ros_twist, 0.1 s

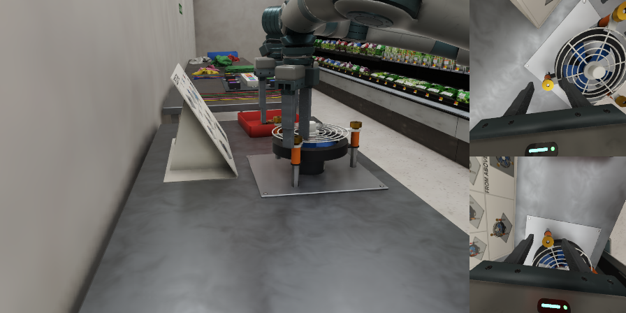R 666 -86 947, 0 0 -100, -92 -40 0, 74. L 587 111 947, 0 0 -100, -28 -96 0, 74. Camera 469 959 1189, 29 -90 -32, -96 -29 -3

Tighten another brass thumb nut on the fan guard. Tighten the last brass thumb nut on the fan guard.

right_twist: {linear: {x: 0.004, y: 0.001, z: -0.002}, angular: {x: 0.01, y: 0.00, z: 1.91}}
right_gripper: {position: 0.074}
left_twist: {linear: {x: 0.000, y: 0.000, z: 0.000}, angular: {x: -0.01, y: 0.01, z: 1.88}}
left_gripper: {position: 0.074}
